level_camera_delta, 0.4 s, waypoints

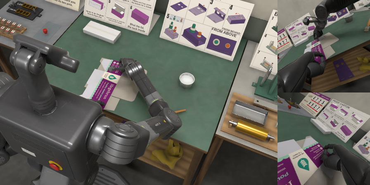R -64 1179 989, -21 97 15, -5 -17 98, 0, tips 33 78 94, 29 110 121, 6 41 64, -9 37 59, -22 37 54. L -183 1179 730, 24 97 9, -33 17 -93, 0, tips 33 -78 95, 29 -110 122, 5 -40 64, -10 -37 59, -22 -38 55. Base. Camera 1976, 1 81 59, 100 -1 0

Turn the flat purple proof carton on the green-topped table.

R500494500498502499500t500500500i499497501m500500500r500500501l500500500 L498496500498501501500t500500501i500505501m500500500r500500500l500500500 B500500500
